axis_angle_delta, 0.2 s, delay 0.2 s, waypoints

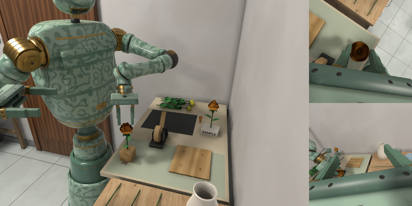R 345 -343 399, 77 64 -7, 64 -77 -5, 110. L 352 -48 192, 27 -34 -90, -78 -62 0, 43. Base. Camera 879 -581 626, -52 74 -42, 82 58 -1

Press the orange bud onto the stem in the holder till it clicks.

right position: 0.0 0.0 0.0
left position: 0.8 2.7 1.7; rotation: 0.33 -0.42 0.84 0.5; gripper: 4.0
base: 0.0 0.0 0.0
